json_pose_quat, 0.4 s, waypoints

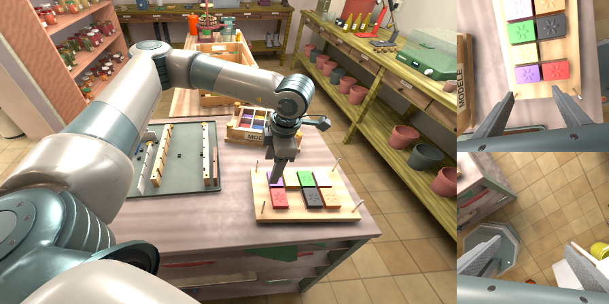R 432 -379 1031, 0 0 -100, 0 -100 0, 128. L 525 163 963, 10 7 -99, -81 -57 -12, 76. Base. Head 34 45. Camera 122 45 1427, 58 40 -71, 56 -83 0
{"right": {"position": [0.432, -0.379, 1.031], "rotation": [0.001, -1.000, 0.000, 0.001], "gripper": 0.128}, "left": {"position": [0.525, 0.163, 0.963], "rotation": [0.055, -0.886, 0.459, -0.027], "gripper": 0.076}, "base": [0.000, 0.000, 0.000], "head": [0.599, 0.780]}

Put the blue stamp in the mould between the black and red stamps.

{"right": {"rotation": [0.000, -1.000, 0.000, 0.001]}, "left": {"position": [0.485, 0.330, 0.962], "rotation": [0.040, -0.889, 0.456, -0.016]}}
